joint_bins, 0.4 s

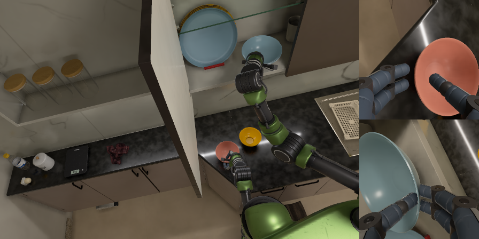R joints -41 75 75 -67 -86 -154, 696 69 684, 59 -31 -74, -67 32 -67, 0, tips 0 -9 145, 12 5 145, -12 4 146. L joints -5 -13 120 -7 -46 160, 525 244 103, 40 31 -87, 90 -33 30, 26, tips 0 22 146, 12 -21 147, -12 -21 147. Torso joints 702. Base. Camera -32 356 1474, 56 8 -83, -12 -98 -18

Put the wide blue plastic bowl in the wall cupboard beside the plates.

131 130 121 131 132 130 0 128 128 128 128 128 128 128 128 128 128 128 128 128 128 128 53 128 128 128 128 128 128 128 128 128 128 128 128 128
